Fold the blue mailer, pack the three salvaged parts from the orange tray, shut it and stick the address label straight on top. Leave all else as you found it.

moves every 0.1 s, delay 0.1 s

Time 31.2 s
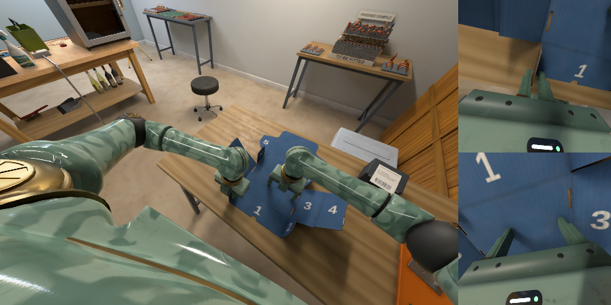C551 R550648317499600500579501438090e591578258 L501641310500600500581500441013e432574329

hold
L501500501500500500497
hold
L501500501500500500497
hold
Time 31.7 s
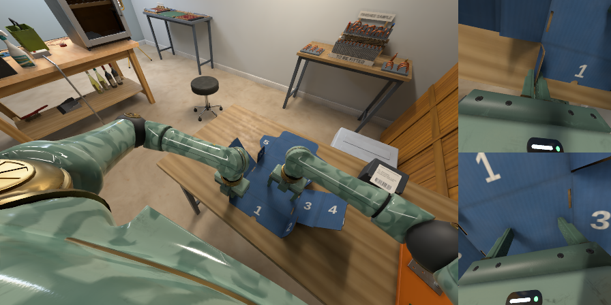C551 R550648317499600500579501438090e591578258 L501641310500600500581500441005e432574329

L500499501
L502496503499499501500
L505492506
L510486513498500501506
R502511498 L515482520499500501500
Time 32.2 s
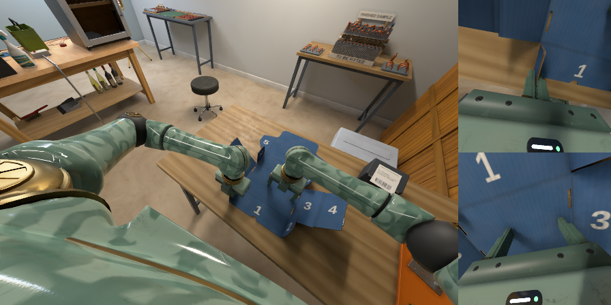C551 R550648317499600500578501438090e591578258 L502640311498600498581500441002e433573330

L520484525498499501506e515492505
L522489529498498501500
L523496531498499501500
L523503531498499501500
L521511528498498501500
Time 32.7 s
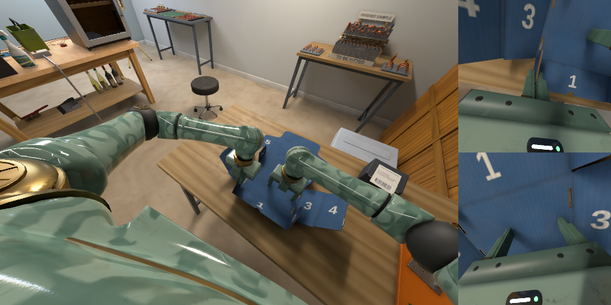C551 R550648317500600501578501437090e591578259 L510635322494599492580500440003e442570333

L518516524499498501500
L512514515500499501500
L506509507501499500531
L499500498503499498500
L495493492505499497500
